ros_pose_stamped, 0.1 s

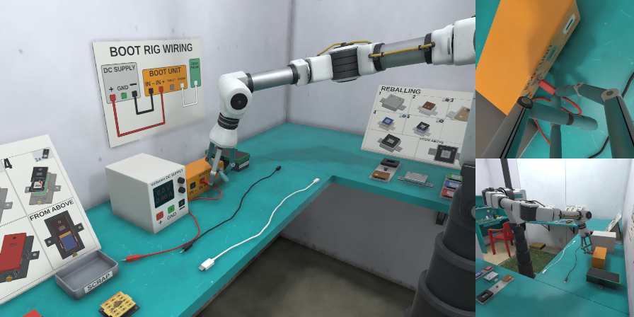R 663 83 49, 30 8 -95, -95 -8 -30, 34, tips 0 53 155, 2 6 196, -8 7 196. Base. Camera 24 702 487, 60 -71 -38, -76 -65 -1
pose: {position: {x: 0.6635, y: 0.0828, z: 0.0493}, orientation: {x: -0.729, y: 0.667, z: -0.084, w: 0.131}}
gripper: {position: 0.0342}
thumb: {thumb_x: 0.0000, thumb_y: 0.0530, thumb_z: 0.1547}
index: {index_x: 0.0023, index_y: 0.0064, index_z: 0.1956}
middle: {middle_x: -0.0082, middle_y: 0.0068, middle_z: 0.1963}
base: {forward: 0.0000, left: 0.0000, turn_left: 0.000}

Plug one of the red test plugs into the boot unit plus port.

pose: {position: {x: 0.6788, y: 0.0810, z: 0.0513}, orientation: {x: -0.716, y: 0.680, z: -0.091, w: 0.133}}
gripper: {position: 0.0236}
index: {index_x: -0.0097, index_y: -0.0031, index_z: 0.1890}
middle: {middle_x: 0.0025, middle_y: 0.0011, middle_z: 0.1923}
